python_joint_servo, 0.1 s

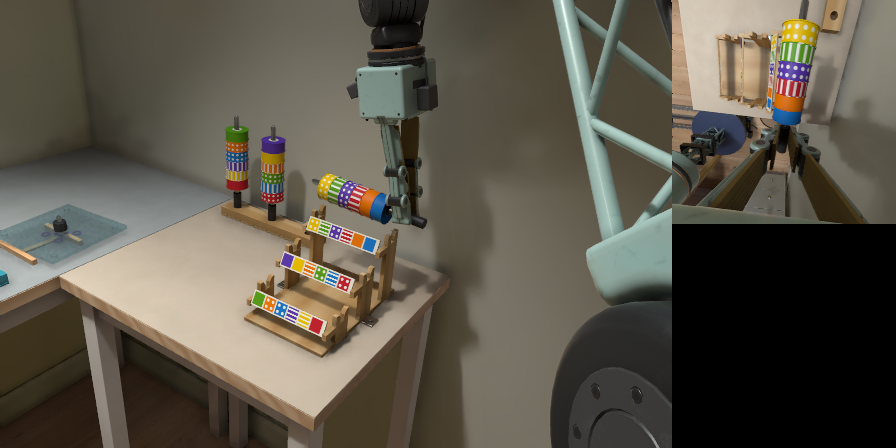R joints 47 39 105 -12 43 -38, 476 -558 196, -19 0 -98, 0 -100 1, 17. Torso joints 182. Base. Camera 100 252 596, 48 -76 -44, -83 -56 7
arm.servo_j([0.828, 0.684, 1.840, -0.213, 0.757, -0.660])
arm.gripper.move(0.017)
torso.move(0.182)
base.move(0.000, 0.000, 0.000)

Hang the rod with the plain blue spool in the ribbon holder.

arm.servo_j([0.833, 0.687, 1.847, -0.207, 0.740, -0.685])
arm.gripper.move(0.000)
